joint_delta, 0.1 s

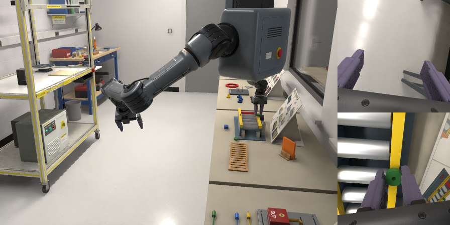R joints 37 39 71 17 45 -55 111, 299 -753 945, 0 0 -100, -69 -72 0, 27. L joints 37 44 -46 83 -65 -10 -126, 530 213 1070, 19 -50 -85, -80 -58 16, 94. Torso joints 687. Base. Camera -636 1269 1657, 62 -72 -31, -76 -65 0

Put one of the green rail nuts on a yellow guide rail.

R501497504504514505531510 L499501500500501500499500 B500500500
